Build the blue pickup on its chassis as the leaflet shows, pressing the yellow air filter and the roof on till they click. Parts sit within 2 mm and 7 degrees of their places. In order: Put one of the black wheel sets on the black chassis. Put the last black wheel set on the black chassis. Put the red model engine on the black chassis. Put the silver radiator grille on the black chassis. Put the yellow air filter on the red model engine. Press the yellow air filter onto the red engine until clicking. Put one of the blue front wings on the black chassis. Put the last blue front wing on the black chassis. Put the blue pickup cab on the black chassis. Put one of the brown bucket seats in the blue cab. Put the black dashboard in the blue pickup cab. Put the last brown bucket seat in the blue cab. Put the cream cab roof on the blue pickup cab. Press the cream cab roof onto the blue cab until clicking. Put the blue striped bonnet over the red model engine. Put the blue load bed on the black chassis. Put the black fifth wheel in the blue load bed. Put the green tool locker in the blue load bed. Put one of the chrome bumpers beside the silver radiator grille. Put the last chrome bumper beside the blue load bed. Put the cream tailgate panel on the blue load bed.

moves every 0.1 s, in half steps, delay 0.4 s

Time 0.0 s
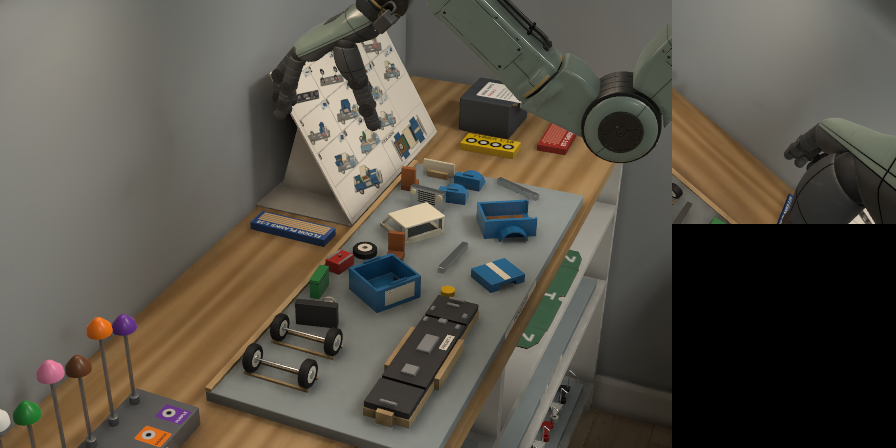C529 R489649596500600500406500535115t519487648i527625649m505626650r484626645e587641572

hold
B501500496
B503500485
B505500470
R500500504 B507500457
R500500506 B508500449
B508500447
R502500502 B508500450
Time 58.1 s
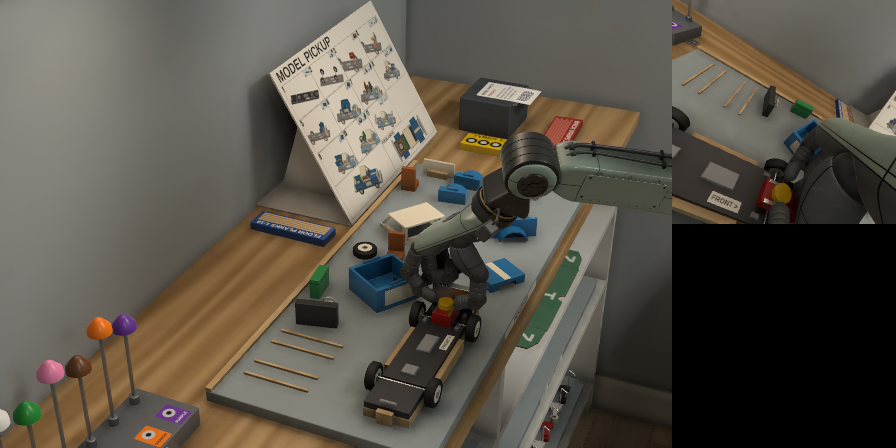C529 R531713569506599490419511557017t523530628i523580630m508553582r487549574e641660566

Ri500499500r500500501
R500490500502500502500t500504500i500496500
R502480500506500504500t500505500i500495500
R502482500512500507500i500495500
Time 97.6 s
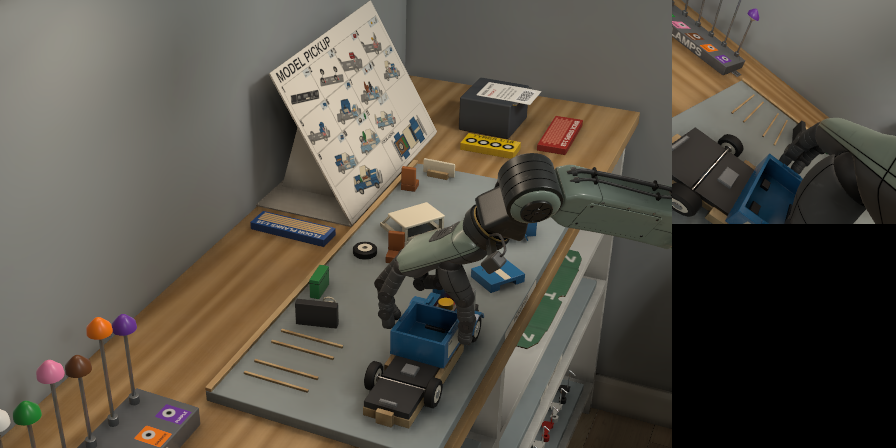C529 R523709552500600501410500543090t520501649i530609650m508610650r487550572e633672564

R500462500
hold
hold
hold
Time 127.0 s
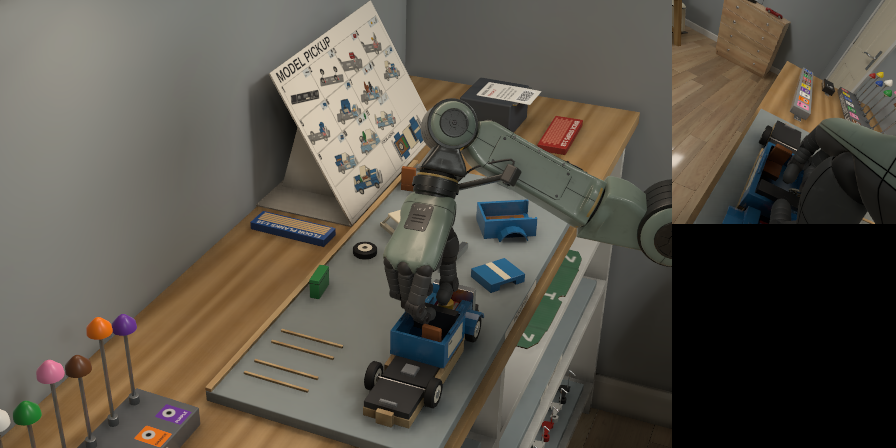C529 R526709558512599496446503416012t522534629i523577631m508552585r487548576e610682572

hold
hold
R499502524500498502500i500499500
R500502554502498504500t500501499
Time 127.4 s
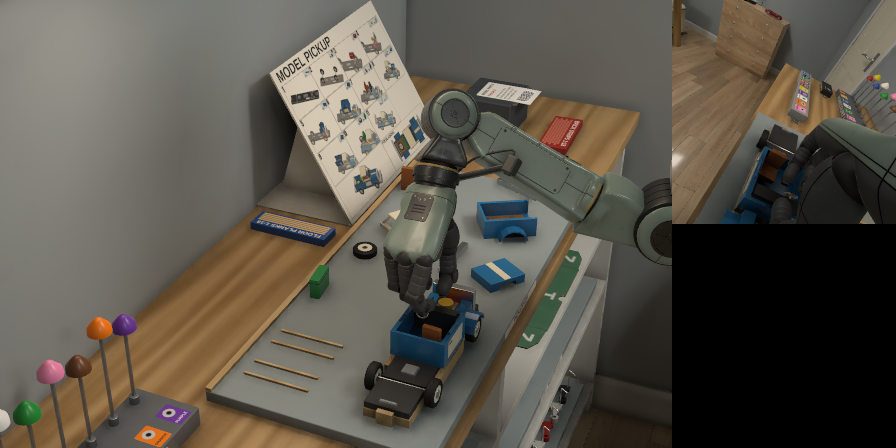C529 R526704558512599496446503416010t522535629i523577631m508552589r487548579e608682573

R498502586502498506500t501503499i501497499m500500498r500500498
R499504608504498508500t500499500i500499500m500500501r500500501
R499506620506496508500t500501499i500498499m500500499r500500499
R499506622506496508500t500499500i500500501m500500501r500500501
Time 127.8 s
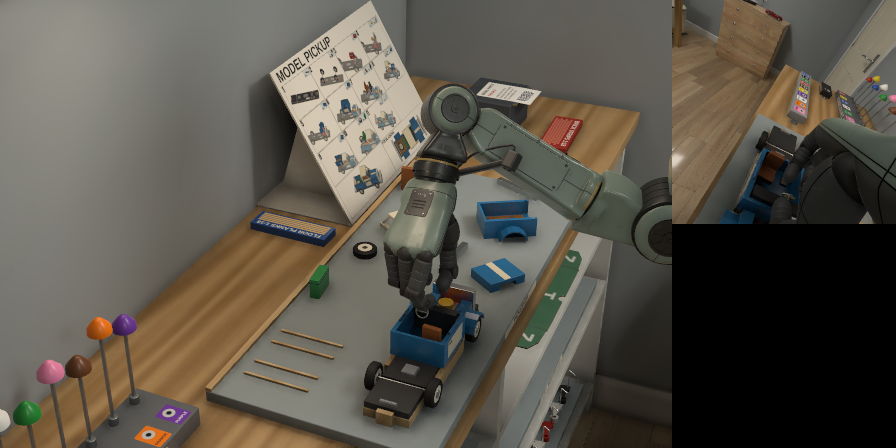C529 R526704560512599496446503416010t522536629i523577631m508552589r487548579e608681573

R497504624506496508500t500501500i500499500
R499504624508496508500t500500501i500501501
R499504624508496508500
R499504624506496508500
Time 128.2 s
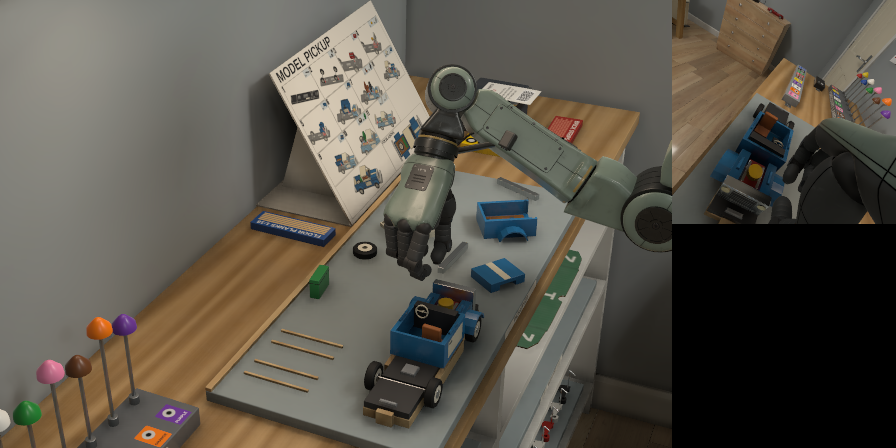C529 R525705582506600498448501415008t522536628i524575630m508552589r487548579e606680580

R497504624506496508500
R497504624508498508500
R499504624508498508500
R499504624506496510500
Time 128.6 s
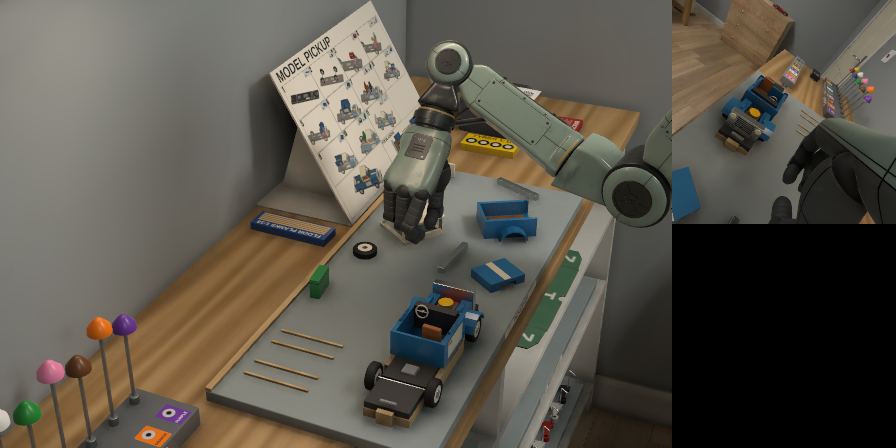C529 R525706609499600501450501413008t522537629i524576631m508552589r487548579e603676592

R497504624506496510500
R497504622506498508500
R497504608506498508500
R498502594506498508500
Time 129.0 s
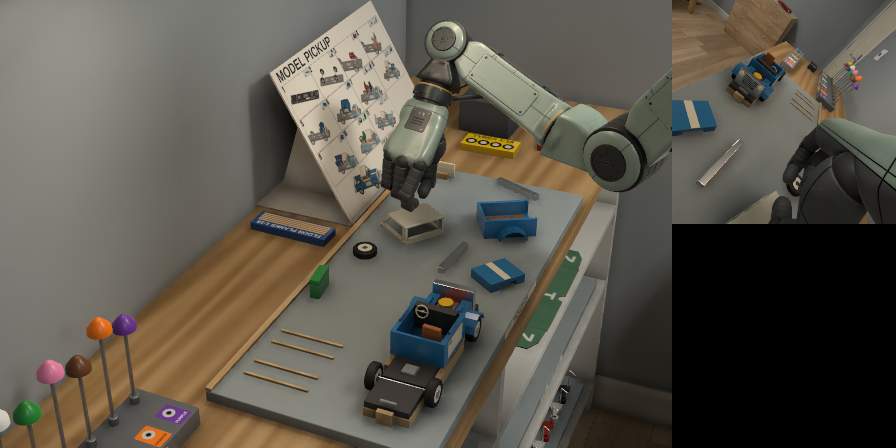C529 R524707637493600505452501412008t522537629i524576631m508552589r487548579e598669606

R499502582506498506500
R497502568506498504500
R498500546
R499500520502500502500
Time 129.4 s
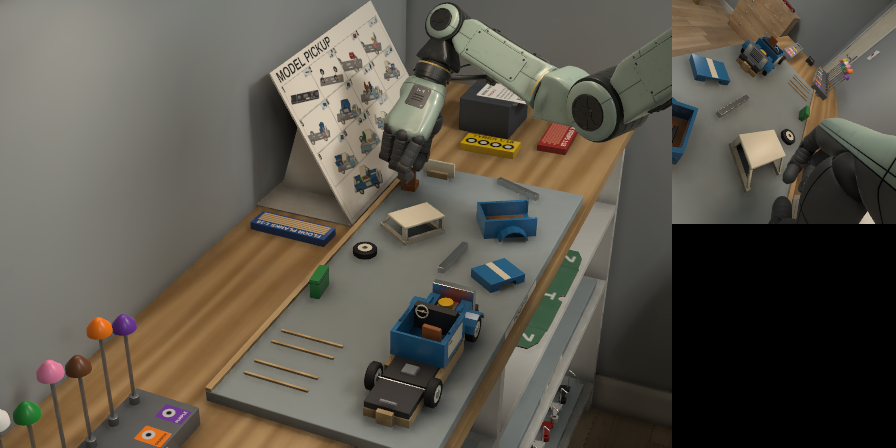C529 R523708663486599506455499411008t522537629i524576631m508552589r487548579e595656623

R500500504
hold
R498498500502500500500
R498508500
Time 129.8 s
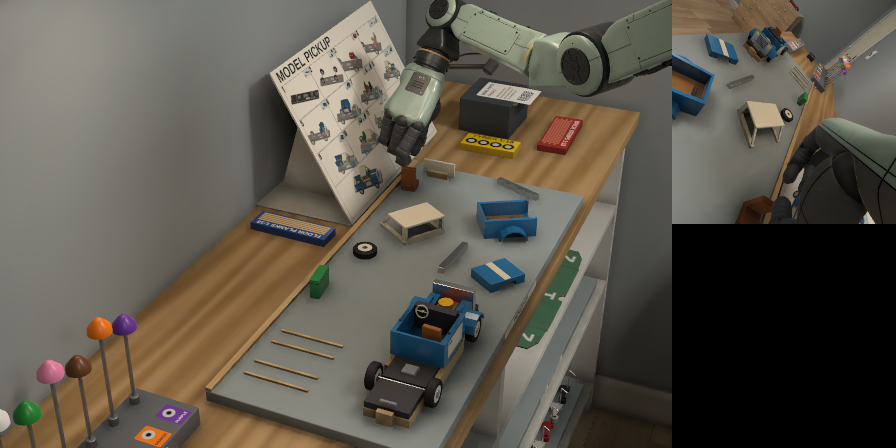C529 R523708678482598508456500410008t522537629i524576631m508552589r487548579e592644634

R500524498502500500500
R500534498
R500534498
R500524500
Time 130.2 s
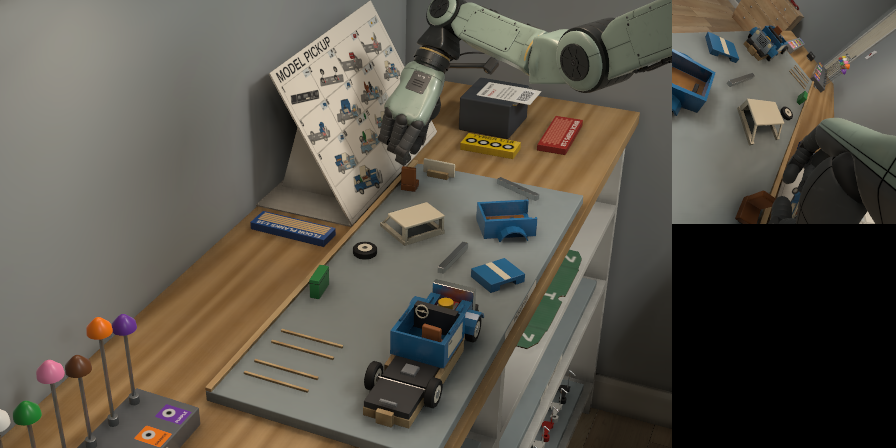C529 R523708679482598509456500410008t522537629i524576631m508552589r487548579e592643634

R500512500
hold
R500500500
hold
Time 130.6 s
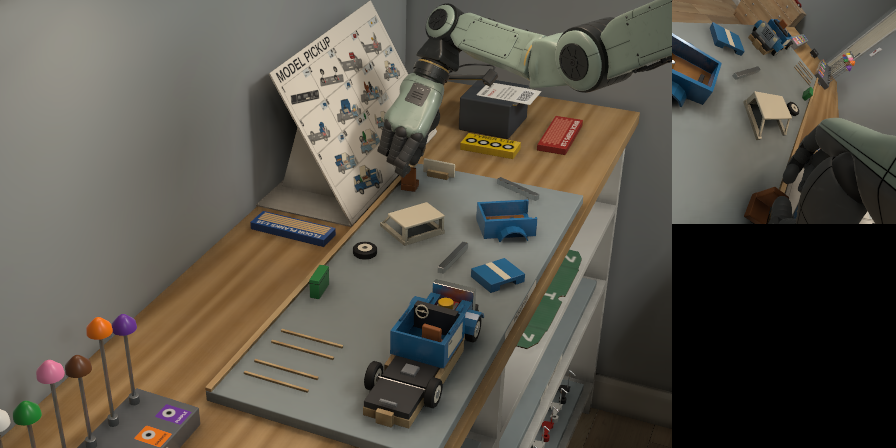C529 R523715679482598510456501410008t522537629i524576631m508552589r487548579e591643634

hold
Rt500503500i500496500
Rt500505500i500494500
Rt500504500
Ri501494500
Rt500502500i501494500
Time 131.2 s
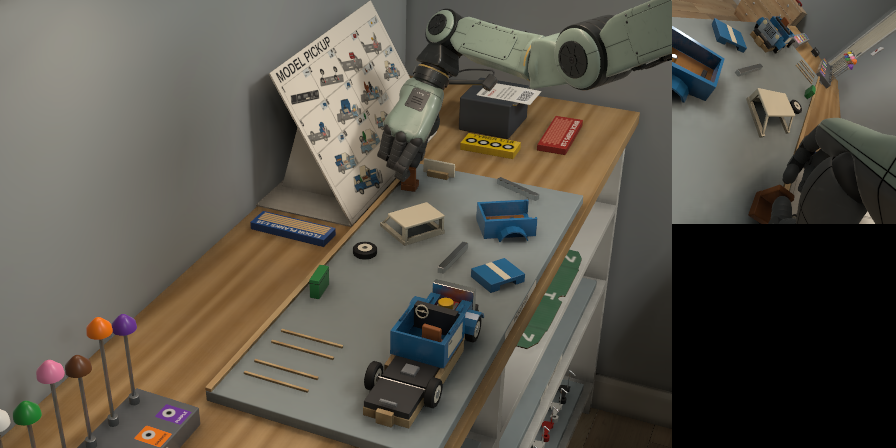C529 R523716679482598510456501410008t522537629i524576631m508552589r487548579e591642634

Rt500502500i501494500
Rt500503500i501494499
Rt500500499i500498498
Rt500503498i500497497m500500498r500500498
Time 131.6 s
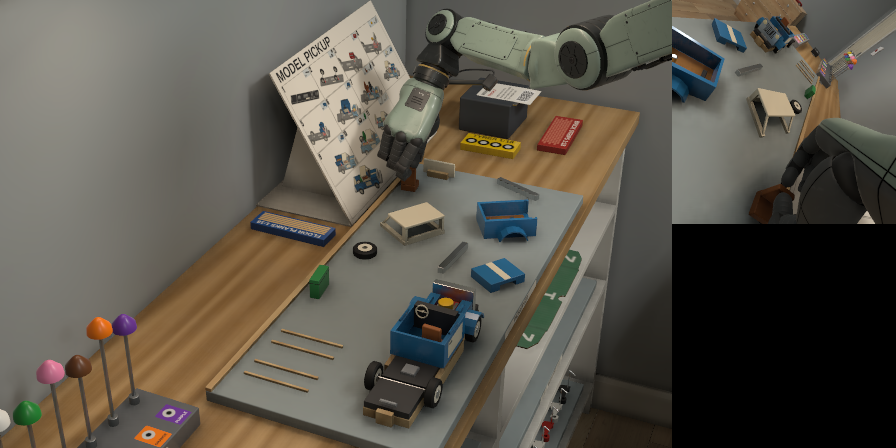C529 R523716679482598510456501410001t522541629i524570631m508552589r487548579e591642634

Rt501505497i501495496m500500496r500500496
hold
Rt501506498i501494497m500500496r500500496
Rm500500496r500500497
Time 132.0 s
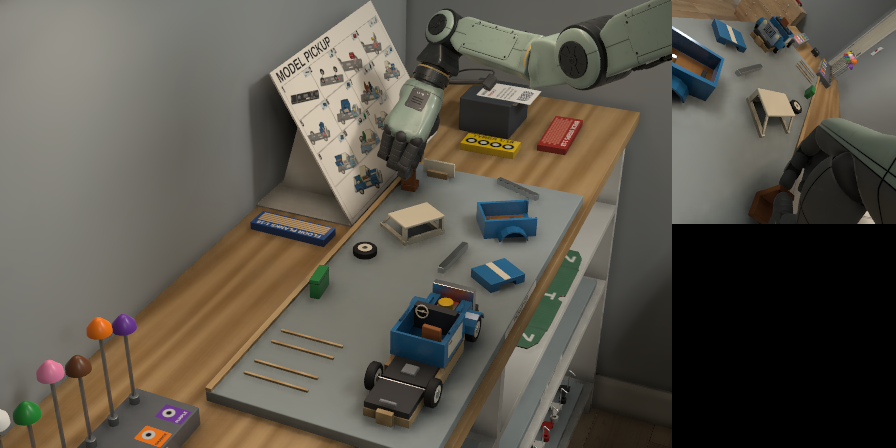C529 R523716679482598510456501410000t522542629i525566632m508552589r487548579e591642634

Rm500500496r500500497
Rm500500496r500501497
R500492500
R500474500m500500496r500501497
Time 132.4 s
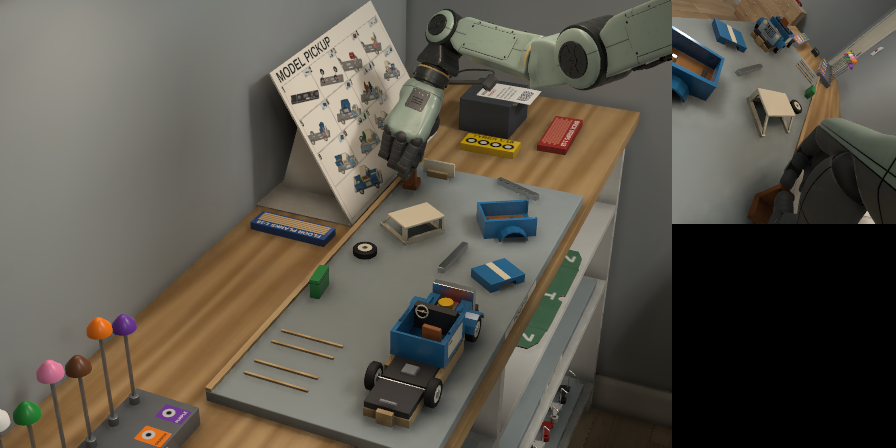C529 R523716679482598510456501410000t523543628i525565630m508552585r487548575e591643634

R500460498
R500452494m500501497r500501497
R499456480
R496472454
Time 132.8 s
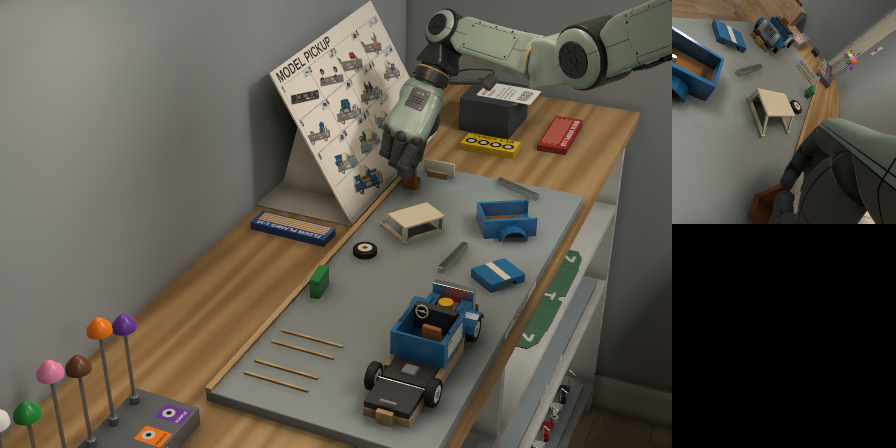C529 R523715679482598510456501410000t523543628i525565631m508552580r487549571e591643634

R495486434498502502500m500501499r500501499
R496492416
R496492406498502500500
R494492396498502500500
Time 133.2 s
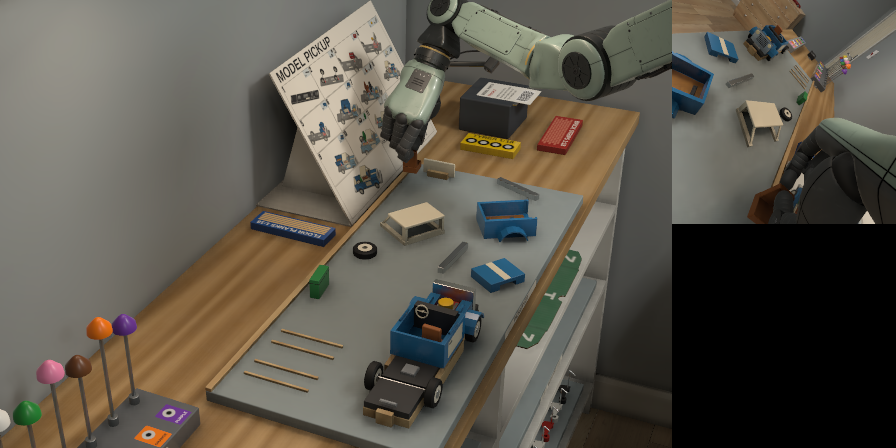C529 R523706677482598510456501410000t523543628i525565631m508553577r487550568e593647631

R493490386
R493490376496502502500
R491490372496504502500
R491490372
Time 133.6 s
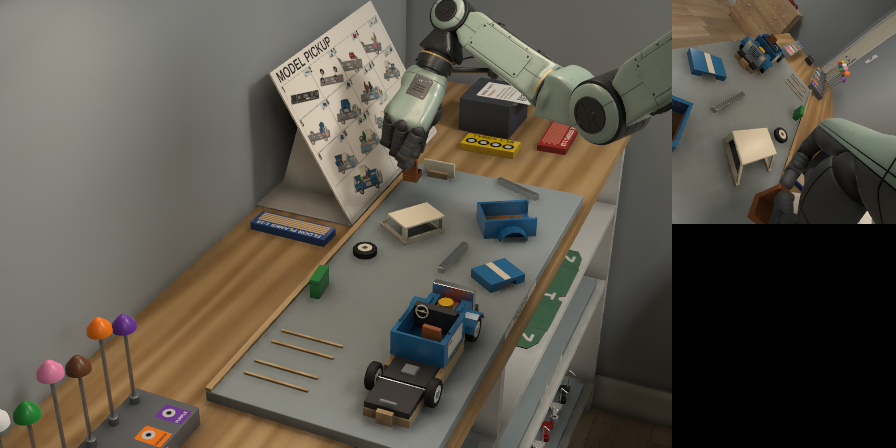C529 R522703657481598510454500411000t523543628i525565631m508554576r487551567e597664615

R493488372496502500500
R493488374494502502500
R491490374496502502500
R491490372496502500500
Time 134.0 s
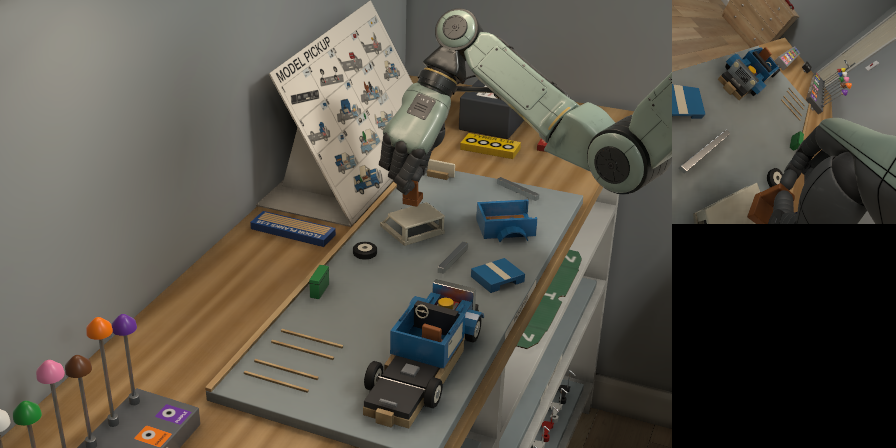C529 R520701633480598510452499412000t523543628i525565631m508554576r487551567e601672602

R493488372496502502500
R493488374496502502500
R493488374496502502500
R493488374496502502500
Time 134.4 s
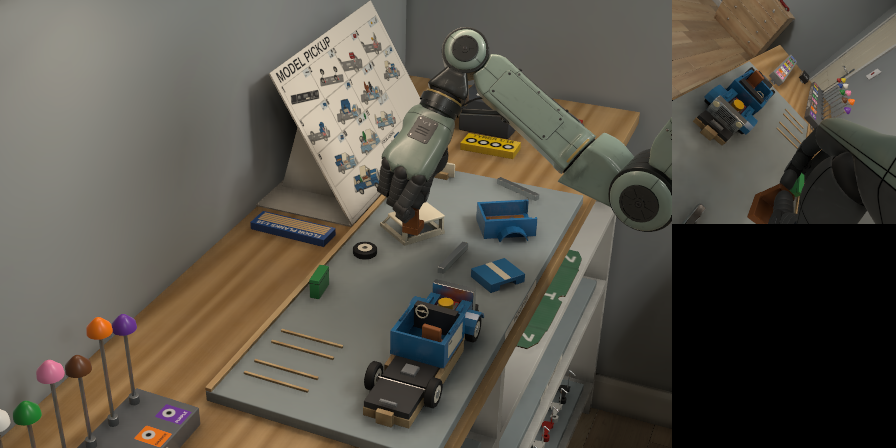C529 R519698605480598509451498413000t523543628i525565631m508554576r487551567e606679587

R491488376496504502500
R491490384
R494498406
R497508436496500502500
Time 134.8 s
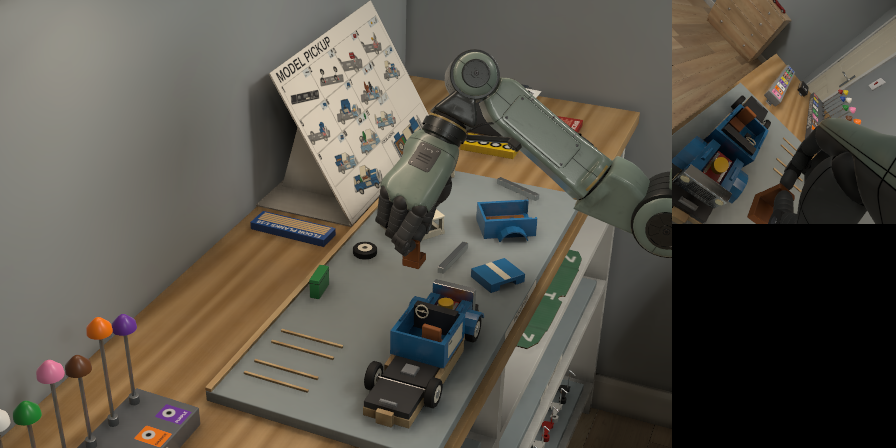C529 R517695573479598507449496414000t523543628i525565631m508554576r487551567e611682574

R497526468
R498532492
R500518500
R500506502
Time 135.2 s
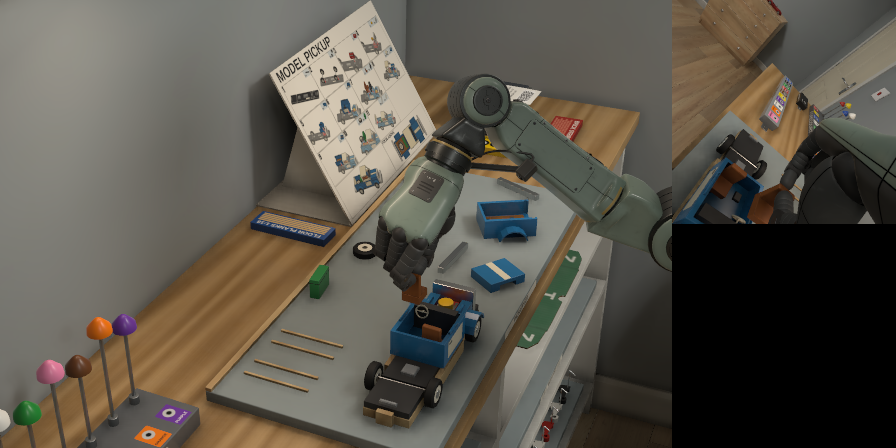C529 R516693552479598507447495415000t523543628i525565631m508554576r487551567e612683569

hold
hold
hold
R502502500498496500500
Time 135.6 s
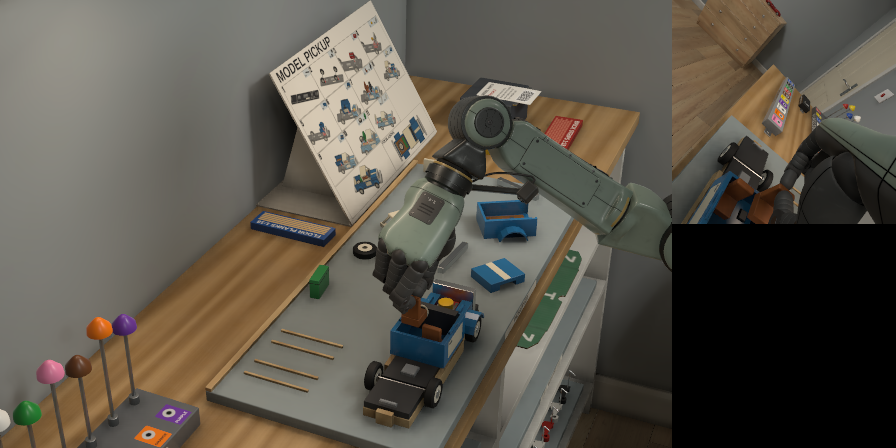C529 R516698548479598506447493415000t523543628i525565631m508554576r487551567e615684568

R502506500496496500500
hold
R500504500
R500508500
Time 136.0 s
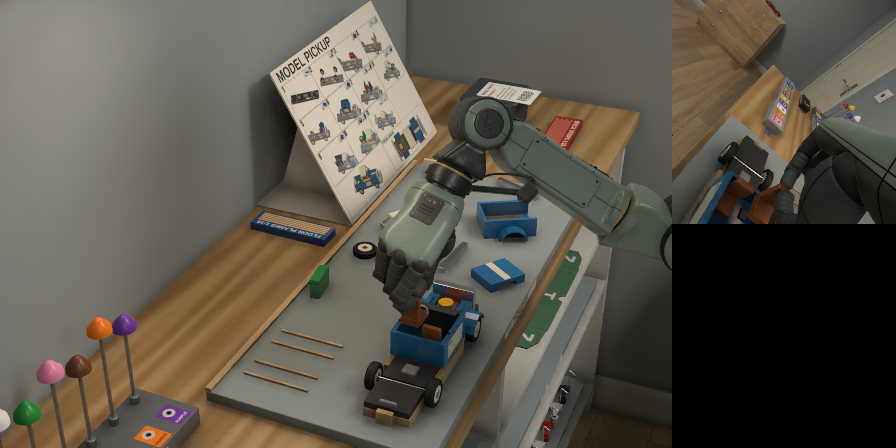C529 R516698548478598505448493415000t523543628i525565631m508554576r487551567e615684568

R500510500500498500500
R500510500
R500510500
R500510500
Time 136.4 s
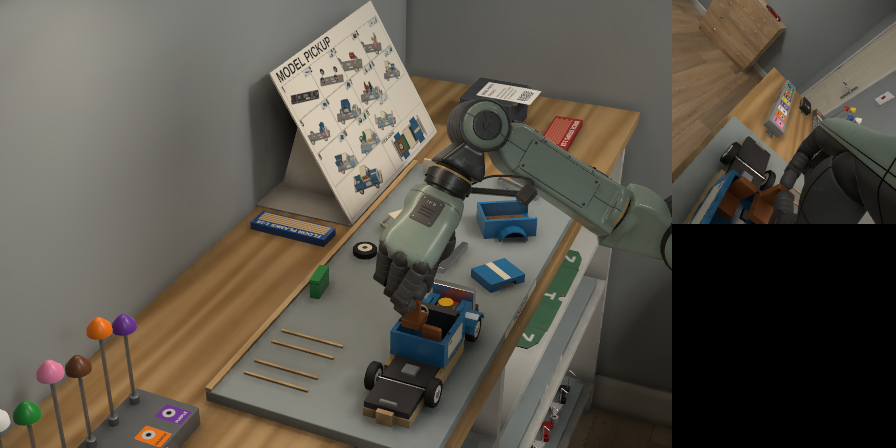C529 R516700548479598503449492415000t523543628i525565631m508554576r487551567e616684568

R500510500
R500510500
R500510498
R498510498
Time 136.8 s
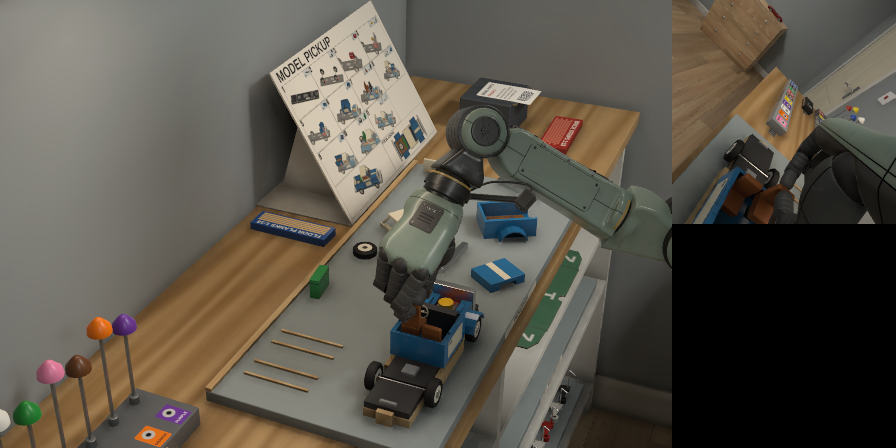C529 R516702548479598503449492414000t523543628i525565631m508554576r487551567e617684568

R498510500
R500510500
R500510500
R500510500
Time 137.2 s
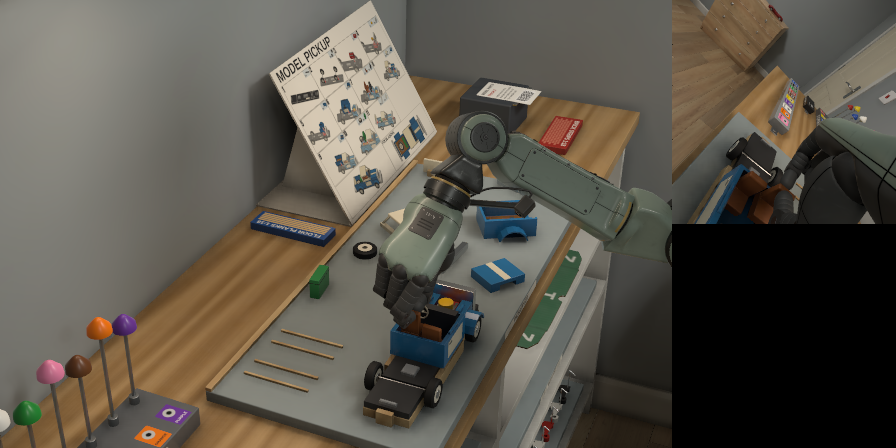C529 R516704547479598503449492414000t523543628i525565631m508554576r487551567e617684568

R500508500
R500506500
R500506500
R500506500
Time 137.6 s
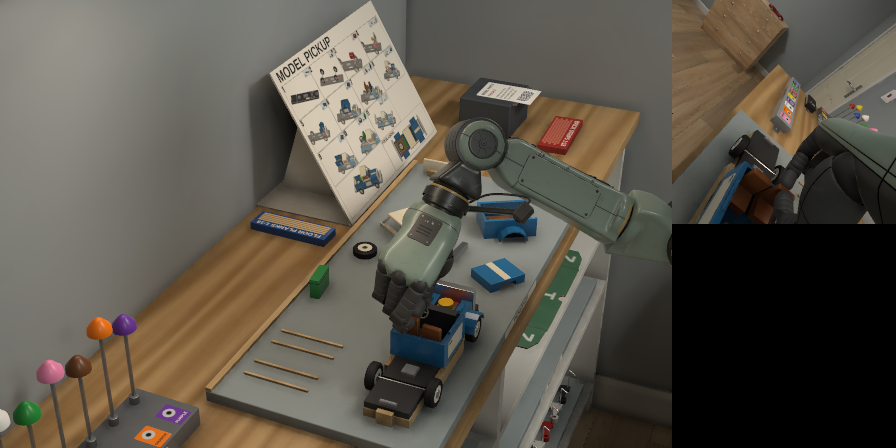C529 R515707547479598503450492414000t523543628i525565631m508554576r487551567e618684568

R500506500500500500500
hold
hold
Rt500503499i501496498
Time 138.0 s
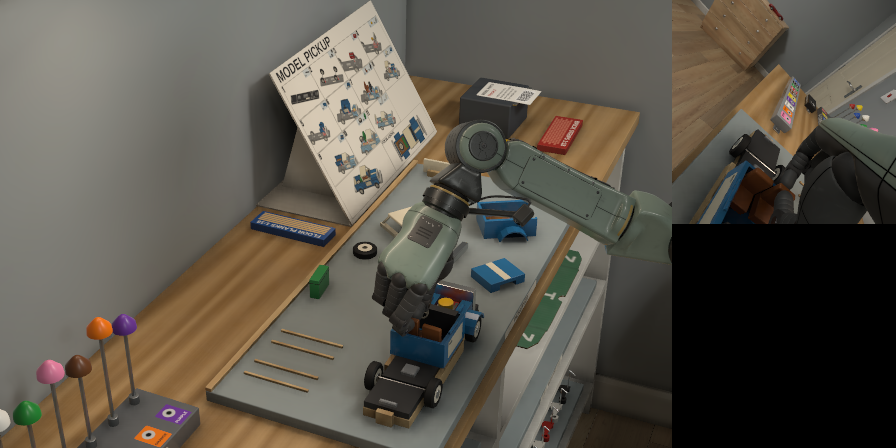C529 R515707547478598503450491414000t522543628i525565631m508554576r487551567e618684568

Rt500501500i500499500
Rt500499500i500501500
hold
Rt500499500i500501500
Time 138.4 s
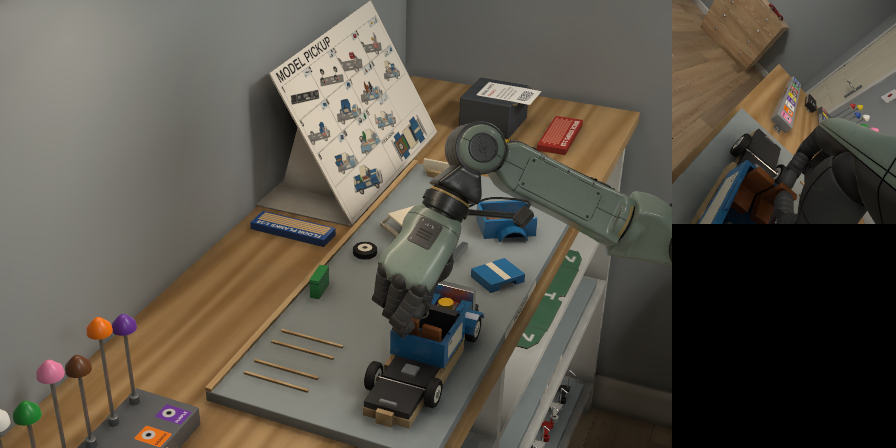C529 R515708547478598503449491414000t522543628i525565631m508554576r487551567e619685568

Rt501498500i500501500
Rt500495500i499504500
Rt500493500i499509499m500499506r500498505
Ri499507500m500498509r500499506
Rt500494501m500499510r500500508
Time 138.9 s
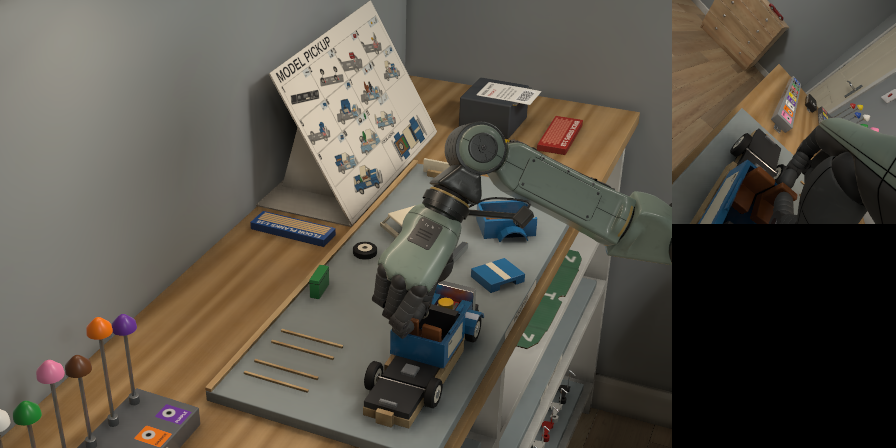C529 R515708547478598503449491414000t522542628i525567631m508554576r487551567e619685568

R502494502m500500507r500499507
R502474504m500500505
R500452502t500498501m500500503r500498504
R500438500t500502501
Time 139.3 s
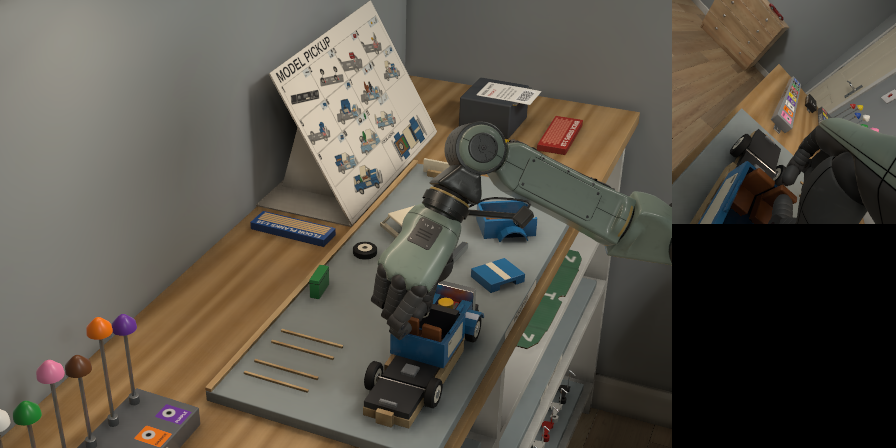C529 R515708547478598503450492414007t522538627i524574630m508553581r487550571e619685568

R500442500t500504500
R500468500t500505500
Rm500500501
hold
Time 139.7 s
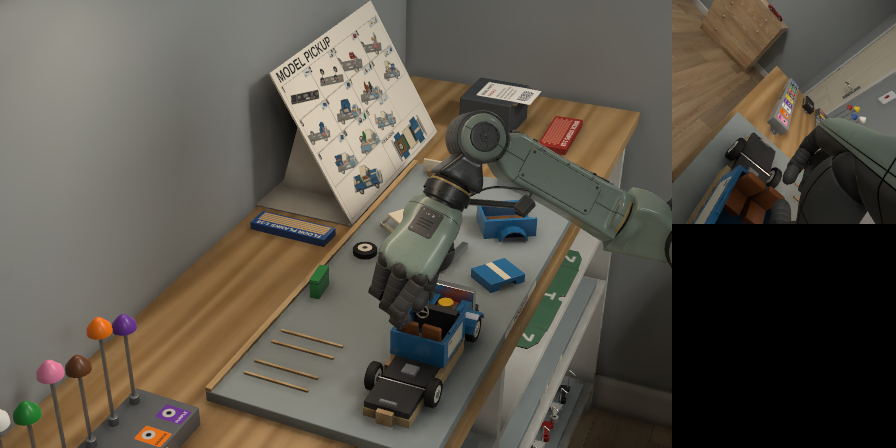C529 R516702547478598503449492414011t522533629i524575631m508552588r487549578e617684568

hold
Rt500499500i500500501
Rt500494506i499508510m499501509
Rt500477518i498525518m498512535
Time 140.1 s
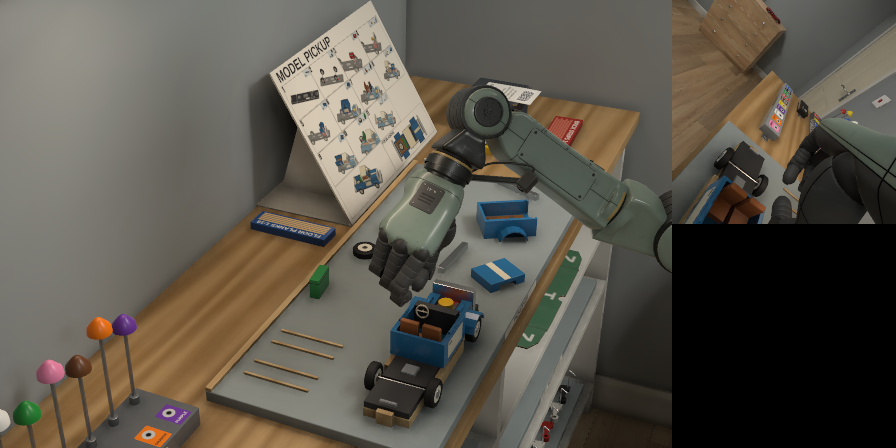C529 R516695547478598503449491414006t522538629i524575631m508552589r487548580e613683568

Rt501460519i505542517m498542554
Rt499460512i507540507m498565548
Rt498470502i508524500m500559526
Rt497486499i504510499m502536506
Rt498494499m503515500
hold
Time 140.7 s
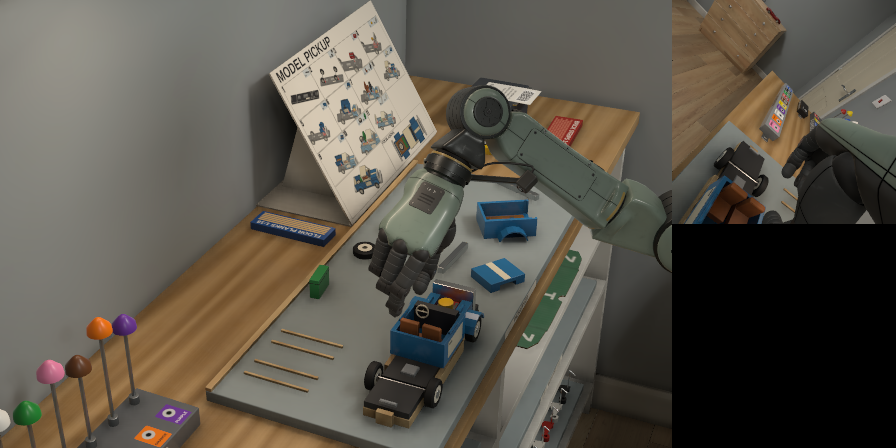C529 R516695547478598503450491414045t523517646i522600649m506563624r487548580e613683568

R500500510500502500500t499503501i500494501m501496500
R503504532500506498500t500507501i500491501m500491500
R505508560498510496500t500508501i501489500m500488500
R508510592498514494500t500509501i501493499m500495500
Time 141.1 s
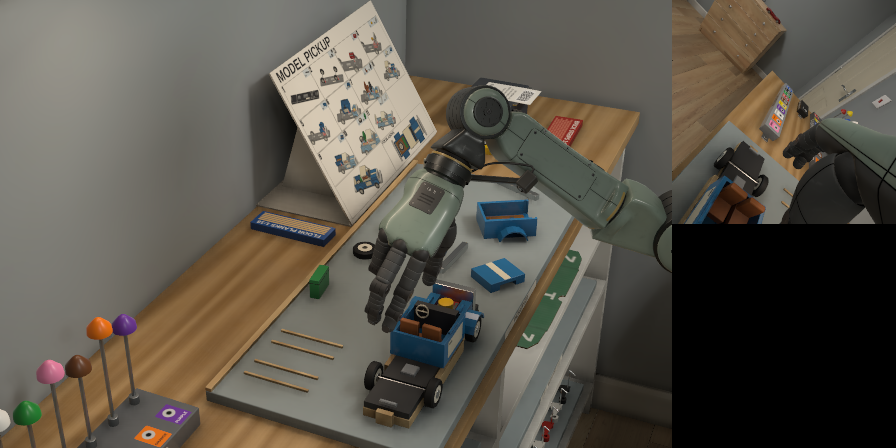C529 R516695547478598503450491414115t520488648i530626649m507623650r487548580e613683568

R509514614498518492500t500508500i500500499m500496500
R509516622498520492500t500506500i500499500m500497500
R509514624500520492500t500495499i500498500m500498500
R511514625500520490500t500491498i500500499
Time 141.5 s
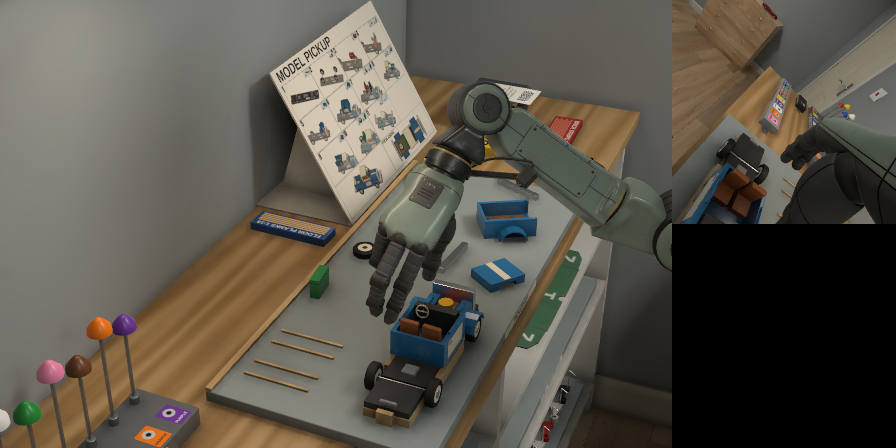C529 R516695554480598503446492416104t520492649i530615651m508617650r487548580e614683570

R511516625498520492500t500497499i500499500m500499500
R511516625498520492500t500503500
R511514627498520492500t500505500
R511514627498520492500t500504500
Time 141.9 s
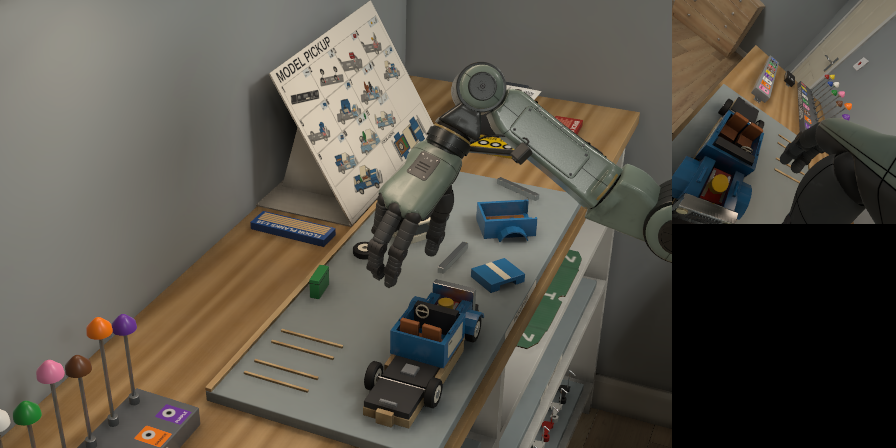C529 R518699580486599504434494425093t520500649i531612650m508612650r487548580e614683576

R511516625498520492500i500498500m500498500
R509514620498520492500t500499500i500500499m500500499
R507512608498518494500t499500500i500501500m500500499
R507508582498514494500t500501500i500501500m500501500
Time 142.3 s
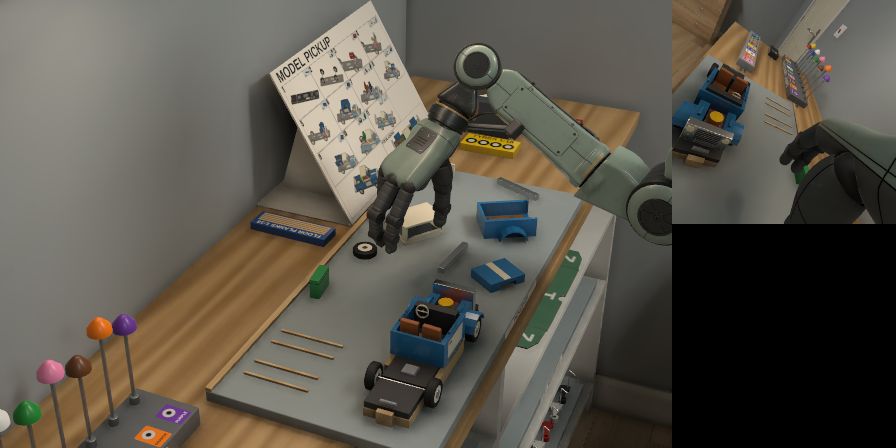C529 R521702608492600503423496436095t520498649i531611650m508611650r487548580e611680586

R506506554500510496500
R501502524
hold
hold
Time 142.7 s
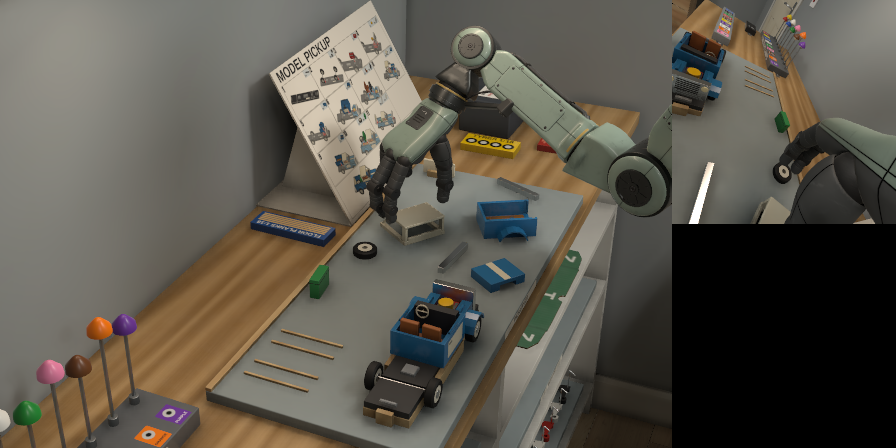C529 R524705634498600500415498448093t520499649i531611650m508611649r487548580e607676598

hold
R500518500
R500534500502498500500
R500538498
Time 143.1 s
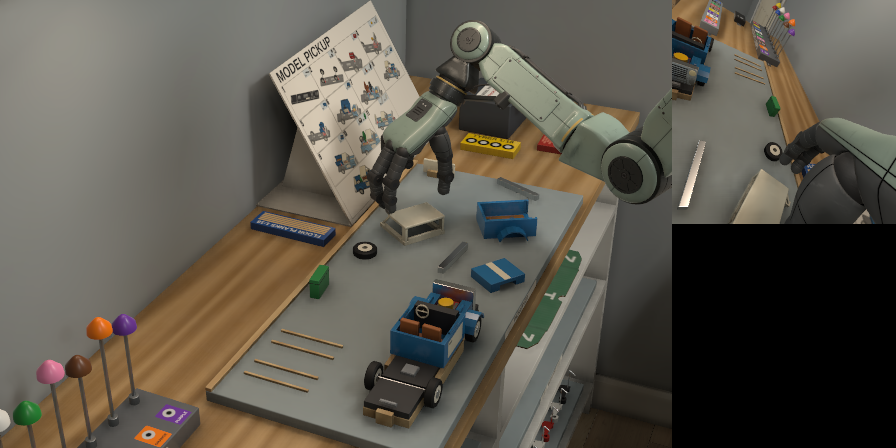C529 R524706641500600500413500451091t520501649i531611650m508611650r487548580e606674602

R500532498
R500520500
hold
hold
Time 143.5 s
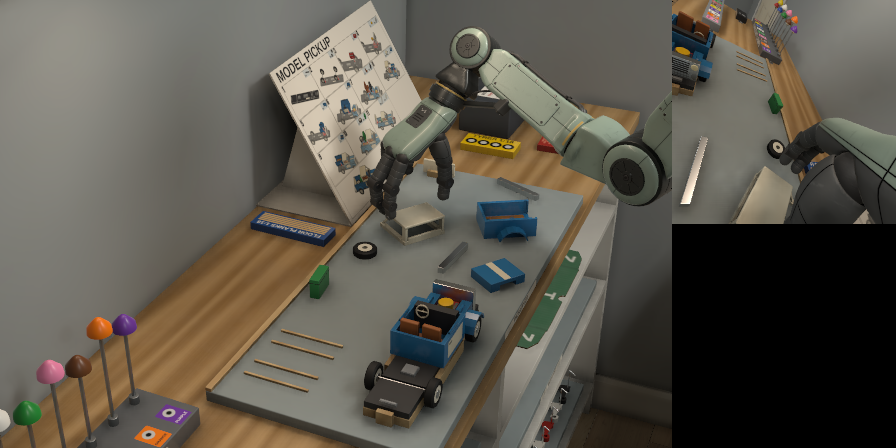C529 R524710641500600501413500451091t520501649i531611650m508611650r487548580e606674601

hold
hold
Rt500502500i500496500m500496500
Rt500504500i500495500m500495500
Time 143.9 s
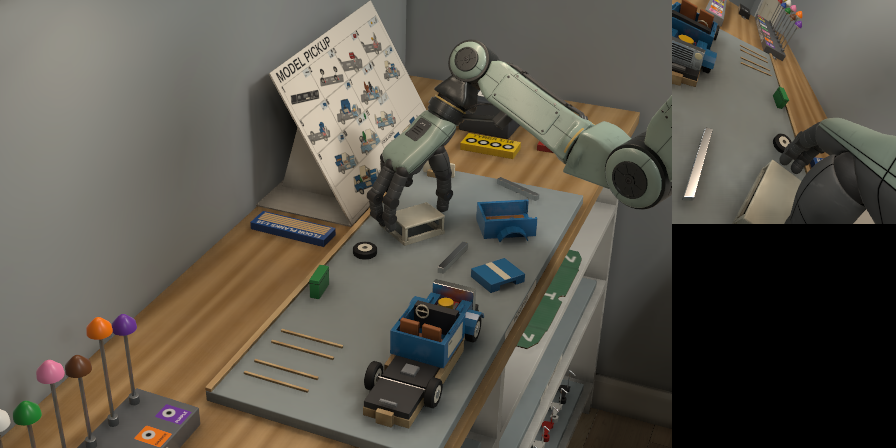C529 R524714641500600501413500451091t520501649i531611650m508611650r487548580e607675600

Ri500495500m500495500
Rt500504500i500495500m500495500
Rt500504500i500495500m500495500
Rt500504500i500495500m500495500
Rt500499500i500495500m500495500
Rt500503500i500499500m500499500
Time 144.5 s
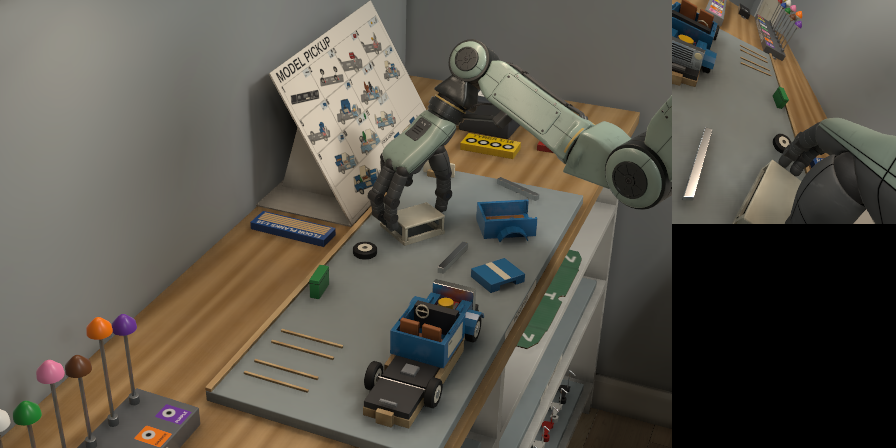C529 R524714641500600501413500451083t520504649i531606650m508606650r487548580e607675600

Rt500509500i500497500m500498499r500501497
Rt500515500i500496500m500497499r500500496
Rm500495499
Rt501514500i499493500m500493500r500500497
Ri499492500r500500497
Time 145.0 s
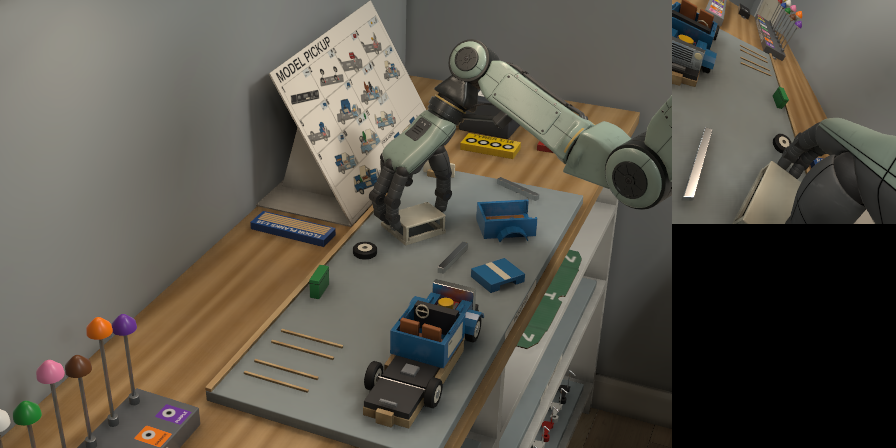C529 R524714641500600501413500451078t520505649i531601650m508602650r487548580e607675600

Rr500500497
Rr500500497
R500490500i500493500r500501497
R500476500
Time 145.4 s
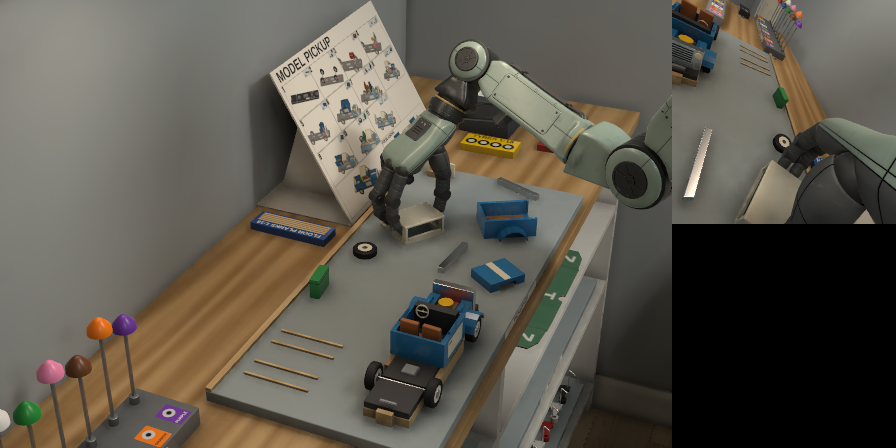C529 R524714641500600501413500451075t519508649i531602650m508602650r487548575e607675600

R501458488500504500500r500501497
R499444466500510500500
R499444438500518500500
R498456412500528500500r500502498
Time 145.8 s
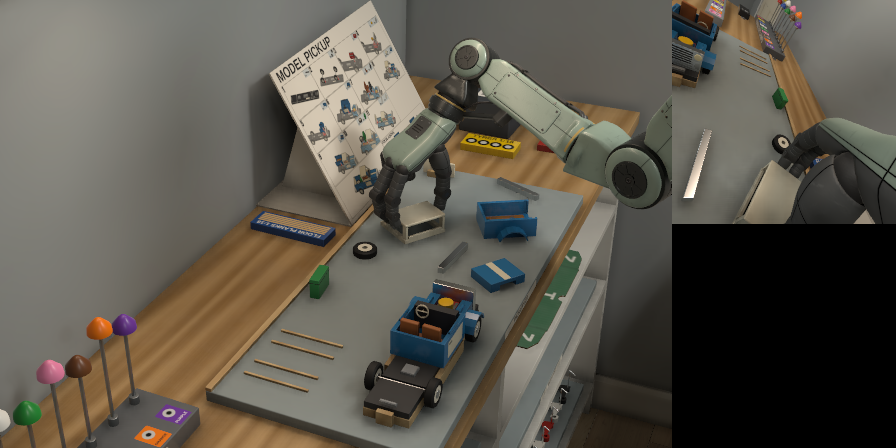C529 R524713641500600501413500451075t520508649i531602650m508602650r487549571e607675600

R496470394498532500500
R497480388498534500500
R497486386500534500500
R497488386500534500500
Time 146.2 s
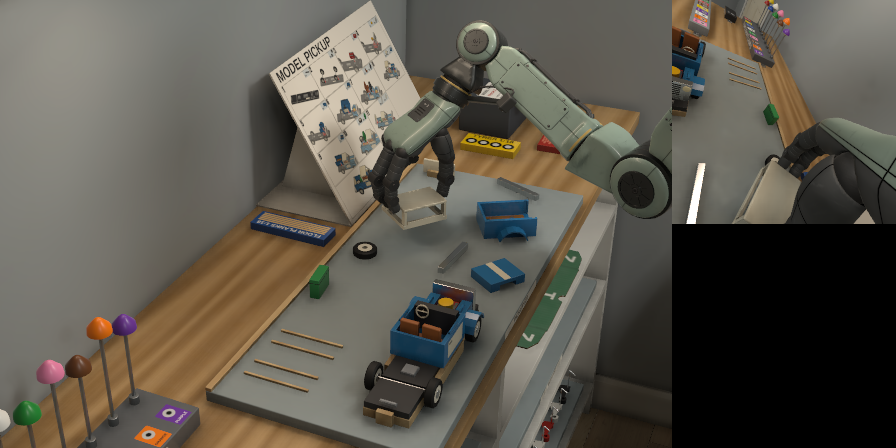C529 R524702631500600501408500460075t520508649i531602650m508602650r487550569e608677596

R499488390498534500500
R498488396498532500500
R498488400500530500500
R496490402500528500500
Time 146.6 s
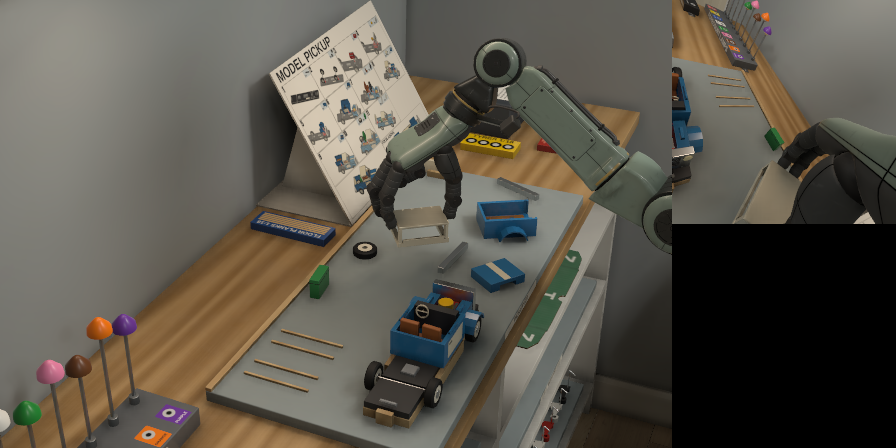C529 R523697607500600502401500486075t520508649i531602650m508602650r487552567e616683581

R498490404498528500500
R498488408498528500500
R498490408498528500500
R496490410498526500500
